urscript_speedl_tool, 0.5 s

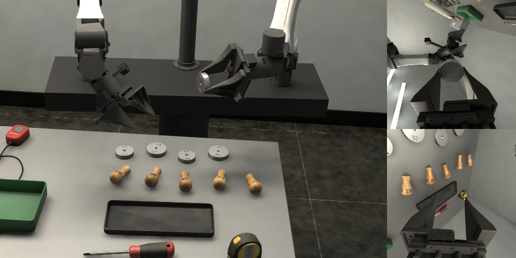R -83 854 1362, 63 71 -32, 70 -69 -15, 64. L 72 791 1447, -93 -4 -37, 31 48 -82, 52. Camera 1035, 3 54 84, 100 -5 0

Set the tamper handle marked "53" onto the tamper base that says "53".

speedl(in_tool([-0.059, -0.104, 0.015, 0.68, -0.10, 0.07]), a=5) # right
rq_move(37) # right
speedl(in_tool([-0.008, 0.008, 0.003, -0.03, 0.02, -0.65]), a=5) # left
rq_move(93) # left
